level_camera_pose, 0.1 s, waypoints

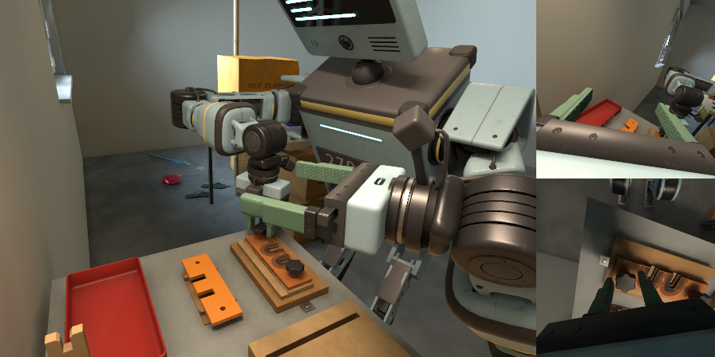R -3 384 629, -1 100 -1, 87 1 -50, 42. L 22 146 332, -85 7 53, 53 -1 85, 110. Base. Camera 453, 1 38 92, 100 -4 0
R499596407499600499587501450042 L506537333415507553553499585110 B500500500

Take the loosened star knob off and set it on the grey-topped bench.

R499596407499600499553499415042 L506537333415508553553499585110
